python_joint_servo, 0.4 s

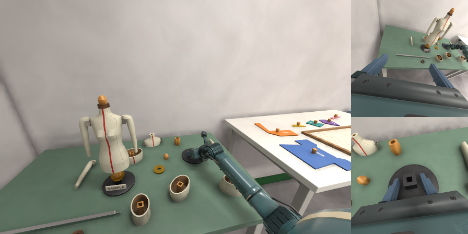R joints 26 35 -8 80 -149 49 6, 645 -427 748, 81 -6 -58, -7 -100 0, 54. L joints -6 49 65 126 -79 95 -9, 333 410 1023, 77 -45 -44, -47 -88 8, 110. Torso joints 260. Base. Head -27 22. Camera 112 -42 1226, 83 -42 -37, -45 -89 0
right.servo_j([0.460, 0.614, -0.142, 1.393, -2.607, 0.859, 0.109])
right.gripper.move(0.054)
left.servo_j([-0.096, 0.856, 1.143, 2.204, -1.376, 1.658, -0.152])
left.gripper.move(0.110)
torso.move(0.260)
base.move(0.000, 0.000, 0.000)
head.move(-0.471, 0.384)

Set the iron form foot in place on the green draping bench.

right.servo_j([0.469, 0.606, -0.147, 1.372, -2.615, 0.849, 0.109])
left.servo_j([-0.096, 0.857, 1.142, 2.204, -1.376, 1.657, -0.152])
